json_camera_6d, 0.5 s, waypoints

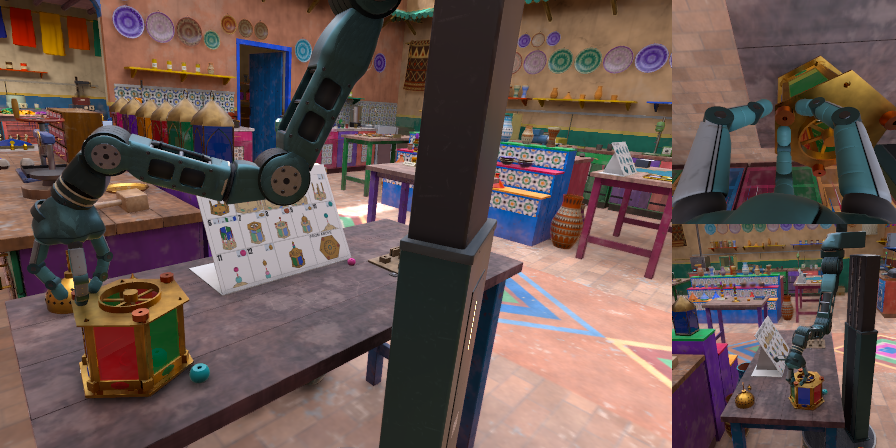R -422 110 656, -6 96 29, 99 1 17, 33, tips 0 -25 153, 21 12 152, -21 12 152. Base. Camera 466, 6 -96 -29
{"arm": {"position": [-0.422, 0.110, 0.656], "rotation": [-0.159, -0.291, 0.943, 0.986, 0.009, 0.168], "gripper": 0.033, "thumb": [0.000, -0.025, 0.153], "index": [0.021, 0.012, 0.152], "middle": [-0.021, 0.012, 0.152]}, "base": [0.000, 0.000, 0.000]}

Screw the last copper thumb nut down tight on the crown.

{"arm": {"position": [-0.423, 0.110, 0.656], "rotation": [-0.159, -0.291, 0.943, 0.986, 0.009, 0.168], "gripper": 0.006, "thumb": [0.000, -0.015, 0.151], "index": [0.012, 0.007, 0.150], "middle": [-0.012, 0.007, 0.150]}, "base": [0.000, 0.000, 0.000]}
